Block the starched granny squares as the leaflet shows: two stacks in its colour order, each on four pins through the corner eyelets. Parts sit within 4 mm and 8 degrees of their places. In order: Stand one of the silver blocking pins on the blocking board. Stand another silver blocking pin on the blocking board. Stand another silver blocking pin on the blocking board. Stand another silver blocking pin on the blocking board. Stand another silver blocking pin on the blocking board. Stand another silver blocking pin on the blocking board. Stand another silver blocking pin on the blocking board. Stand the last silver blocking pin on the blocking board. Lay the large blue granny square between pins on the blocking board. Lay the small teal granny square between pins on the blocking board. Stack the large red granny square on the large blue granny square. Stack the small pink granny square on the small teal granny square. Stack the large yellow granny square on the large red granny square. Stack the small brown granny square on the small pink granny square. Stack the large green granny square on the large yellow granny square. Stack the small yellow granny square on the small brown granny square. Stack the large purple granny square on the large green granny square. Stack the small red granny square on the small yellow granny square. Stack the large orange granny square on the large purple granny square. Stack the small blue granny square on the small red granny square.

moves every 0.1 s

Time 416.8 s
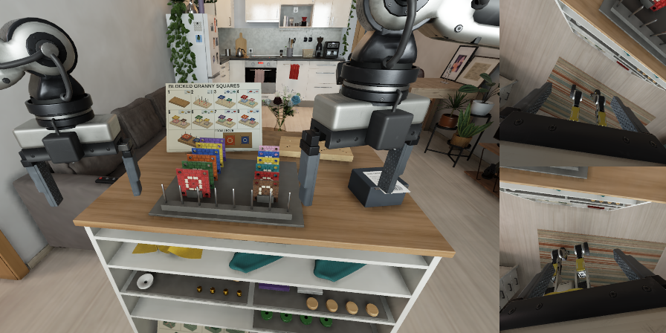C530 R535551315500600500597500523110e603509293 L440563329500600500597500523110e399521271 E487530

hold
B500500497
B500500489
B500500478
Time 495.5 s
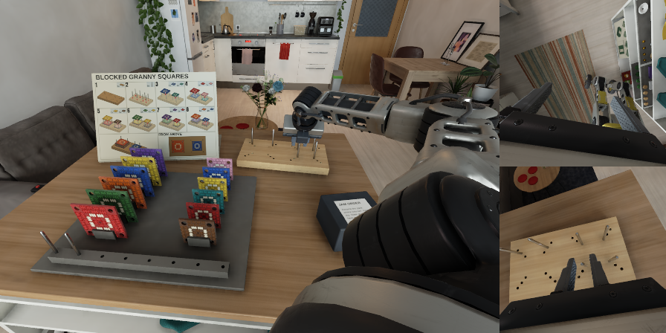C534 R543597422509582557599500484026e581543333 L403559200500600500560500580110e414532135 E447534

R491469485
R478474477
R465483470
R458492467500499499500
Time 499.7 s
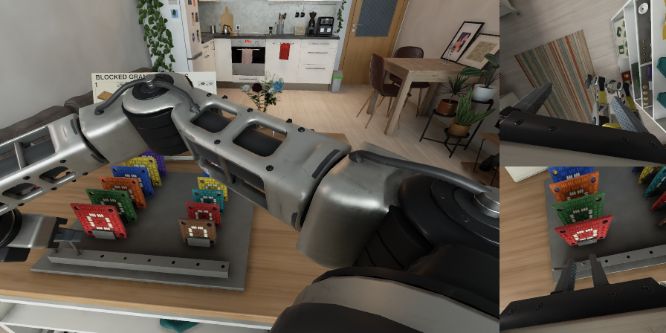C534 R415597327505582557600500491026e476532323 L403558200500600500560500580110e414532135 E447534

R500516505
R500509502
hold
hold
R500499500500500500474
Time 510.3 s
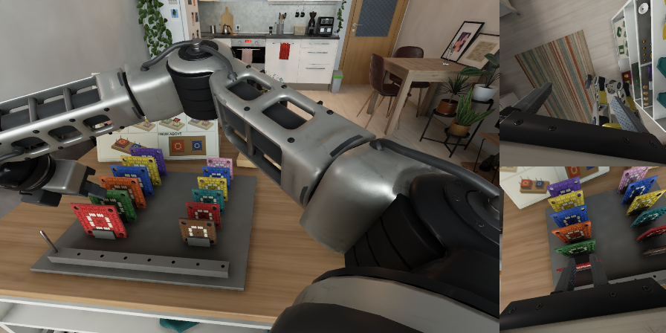C534 R422582340506582557599500489026e486524331 L403558200500600500560500580110e413532135 E447534

R459501468
R461504469500499500500
R467509473
R478512483
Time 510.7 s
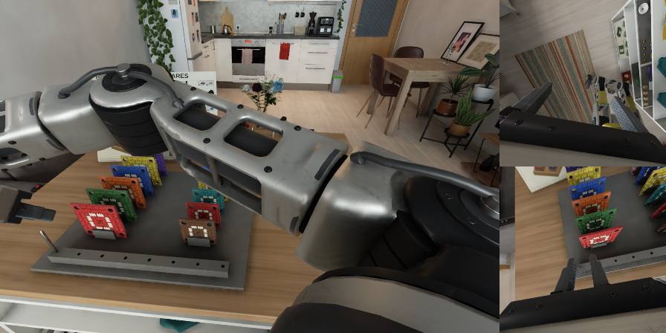C534 R405584327506582557599500490026e471529314 L403558200500600500560500580110e413532135 E447534

R489513492
R496508498
hold
hold
hold
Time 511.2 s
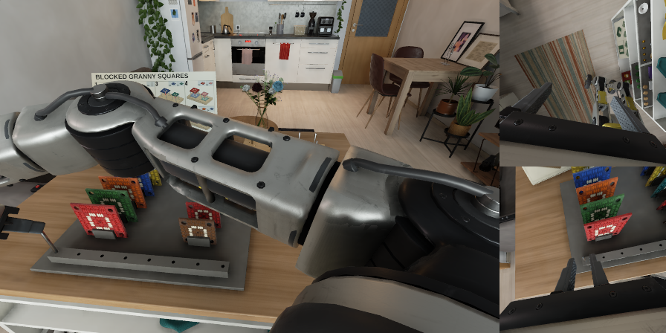C534 R402588325506582557600500490026e468531310 L403558200500600500560500580110e413532135 E447534

hold
hold
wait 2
R501507503
R501514506500499500500
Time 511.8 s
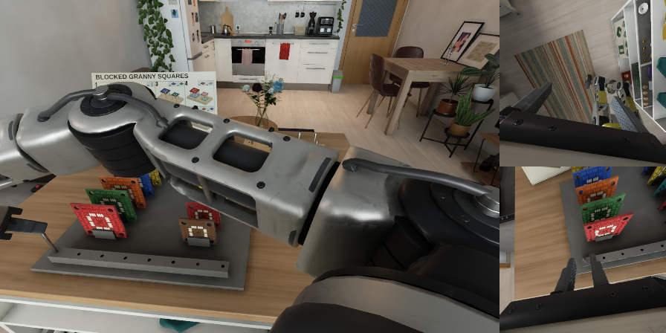C534 R402588325506582557600500490026e468532311 L403558200500600500560500580110e413532135 E447534

R501522508
R501526509
R500522507
R500516505
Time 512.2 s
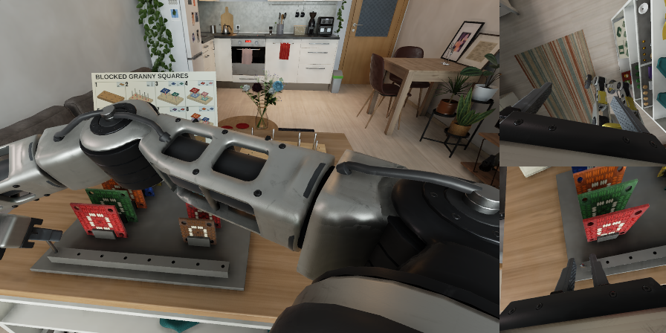C534 R403598329505582557600500491026e469537312 L403558200500600500560500580110e413532135 E447534

R500508502
hold
R500500500
R500500500500500500474
hold
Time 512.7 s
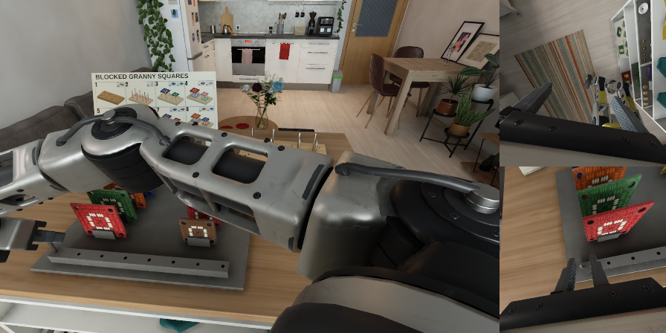C534 R403600329505582557600500491026e469538312 L403558200500600500560500580110e413532135 E447534

hold
hold
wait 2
R500492500
R500483500
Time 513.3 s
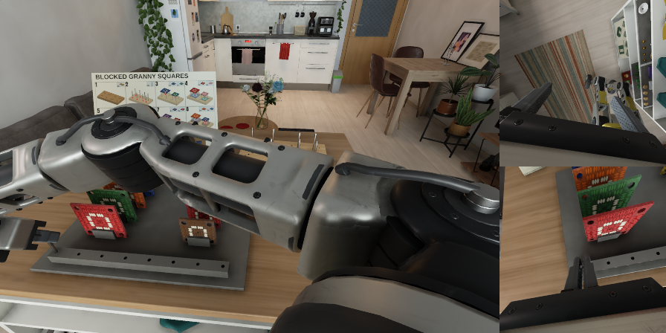C534 R403599329505582557600500491005e469538312 L403558200500600500560500580110e413532135 E447534

R500470500
R500459500
R502452502
R506453505
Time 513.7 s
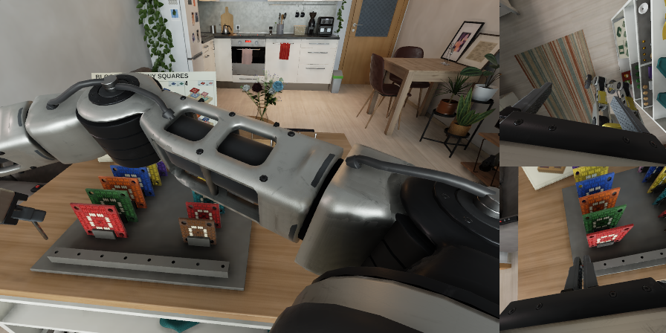C534 R403585329505582557600500491005e470529313 L403558200500600500560500580110e413532135 E447534

R517462516500501500500
R528474528
R536485536
R539493539500501500500
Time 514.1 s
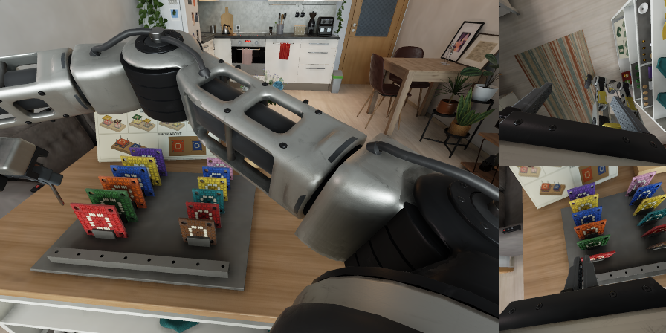C534 R414570340505582557600500491005e481520325 L403558200500600500560500580110e413532135 E447534

R539498539
R539500539
R540500539500502499500
R540500539
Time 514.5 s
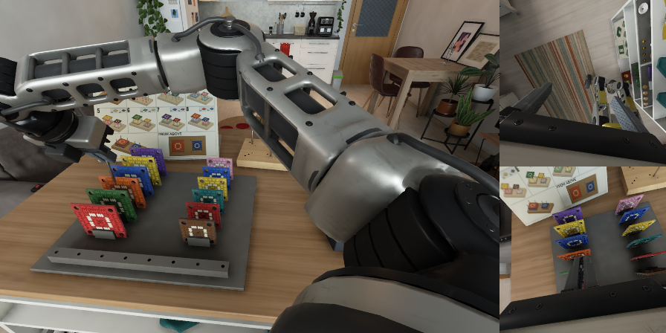C534 R429570355506582557599500490005e499519338 L403558200500600500560500580110e413532135 E447534

R539500539
R539500539500501500500
R540500539
R540500538500501500500e539501510
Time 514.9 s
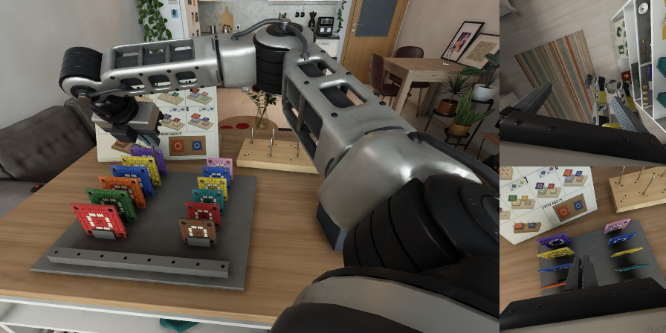C534 R446569373507582557599500488005e517520346 L403558200500600500560500580110e413532135 E447534

R539500539
R539500539500501500500
R540500539
R540500539500501500500
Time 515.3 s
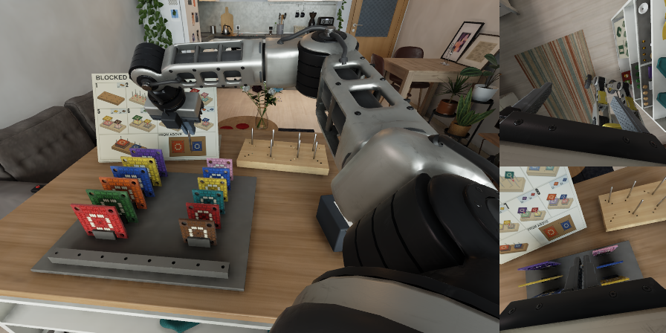C534 R466570392507582557599500487005e533522348 L403559200500600500560500580110e414532135 E447534

R539500539
R539499539500501500500
R539499538500502500500
R539501538
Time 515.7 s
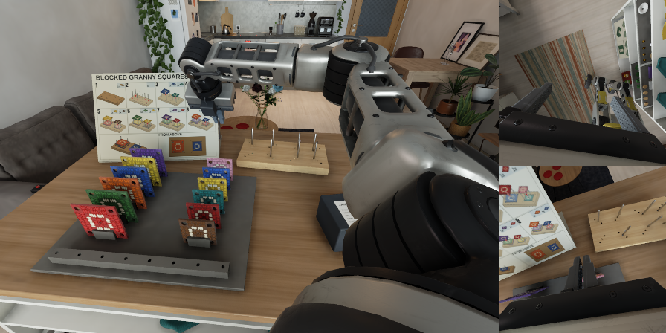C534 R483570409508582556599500485005e544526348 L403559200500600500560500580110e414532135 E447534

R538505538
R536510536501501499500
R530520529
R523530522
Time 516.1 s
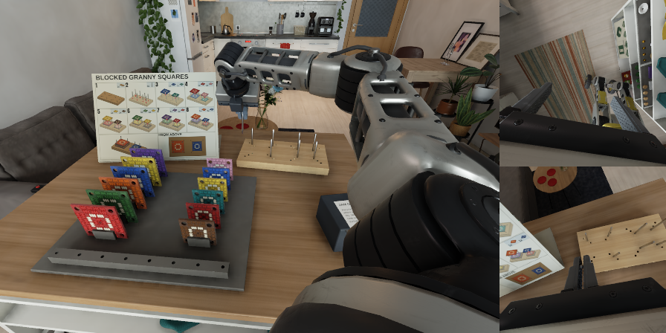C534 R499575424510582556599500484005e549530348 L403559200500600500560500580110e414532135 E447534

R513538512e502508500
R504541504e498508501
R499532500e497507501
R499522499e497505501
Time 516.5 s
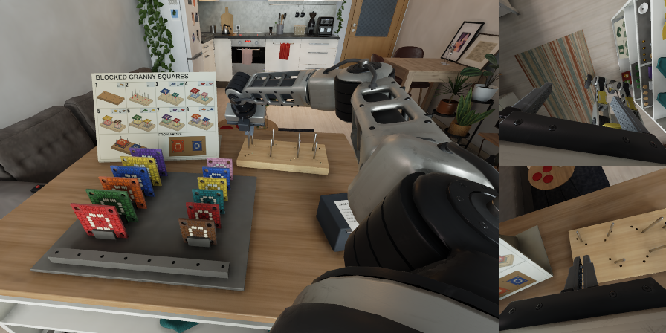C534 R502591427510582557599499484005e549533348 L403559200500600500560500580110e414532135 E447534

R500511499
hold
hold
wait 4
R499501500
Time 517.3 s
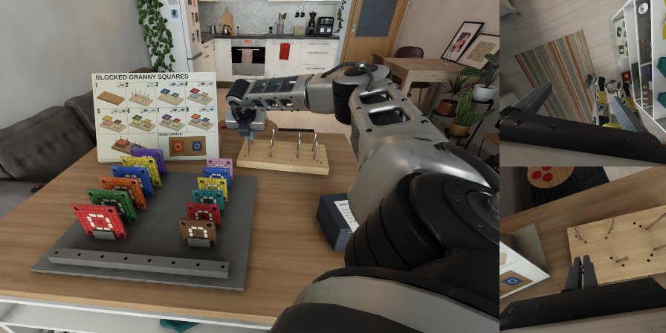C534 R502594427510582557599500484005e549534348 L403559200500600500560500580110e414532135 E447534

R499502501
R499504501
R500505500
R500505500500500501500
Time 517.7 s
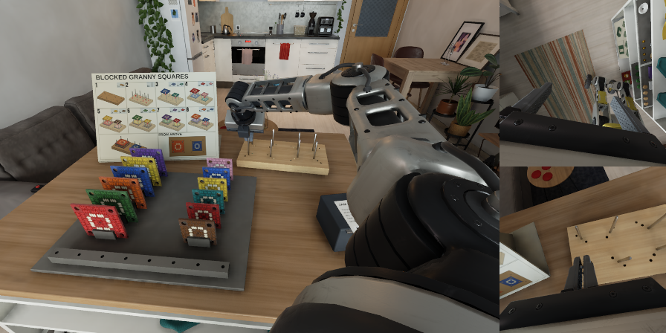C534 R502595427510582557599500484005e548534348 L403559200500600500560500580110e414532135 E447534

R500505500
R500505500
R500505500
R500505500
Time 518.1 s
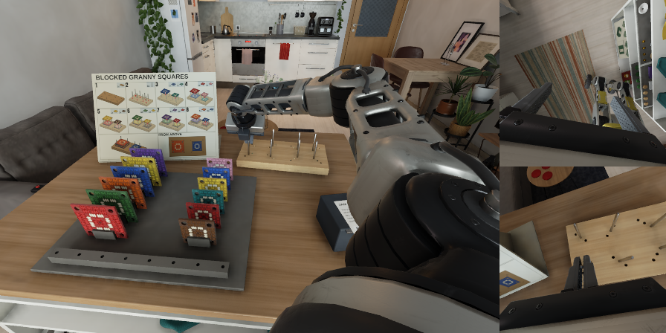C534 R502597428509582557599500484005e548535348 L403559200500600500560500580110e413532135 E447534

R500505500
R500505500
R500505500
R500504500
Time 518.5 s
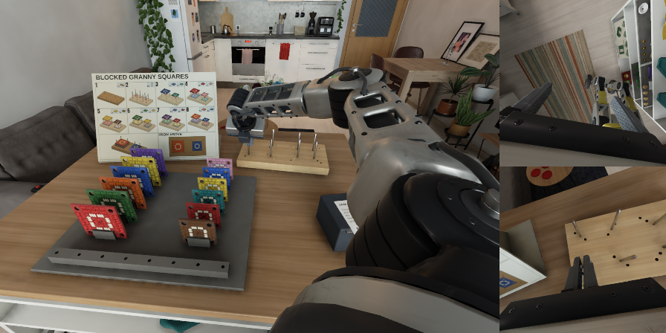C534 R502600428509582557599501484005e548535348 L403559200500600500560500580110e414532135 E447534

hold
hold
hold
R500500500500500500521
hold
